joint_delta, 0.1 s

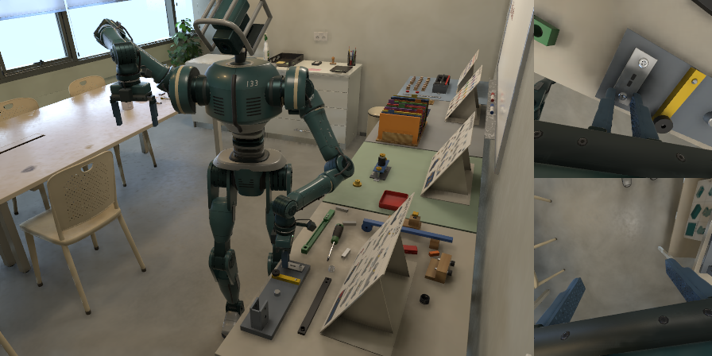R joints -20 138 37 107 -45 84 -142, 390 -253 485, 0 0 -100, 0 100 0, 110. L joints 29 31 -43 87 -139 90 124, 454 219 39, 1 0 -100, 100 0 1, 22. Torso joints 495. Base. Camera 1547 382 925, -87 -17 -46, -18 98 -3

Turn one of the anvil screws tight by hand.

L478477544499468521691478 B500500500
